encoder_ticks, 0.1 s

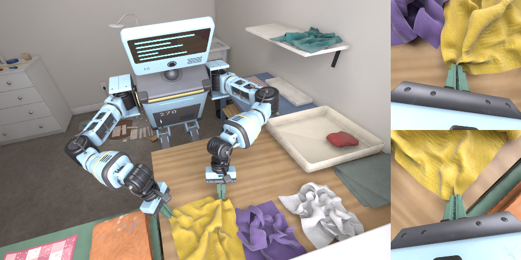R joints 115 35 -80 86 84 -73 -6, 629 -144 790, 19 28 -94, 83 -56 0, 2. L joints 130 23 -102 90 80 -69 53, 614 71 790, 30 -8 -95, -29 -96 -1, 3. Torso joints 283. Base. Camera 1030 -83 1488, -77 14 -63, 25 96 -8
3353,2450,1134,3031,3000,1214,1979,2,3523,2306,888,3070,2955,1260,2656,3,283,0,0,2048

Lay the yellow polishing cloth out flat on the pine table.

3391,2460,1152,3043,3031,1188,1988,0,3562,2323,911,3083,2989,1245,2608,6,283,0,0,2048
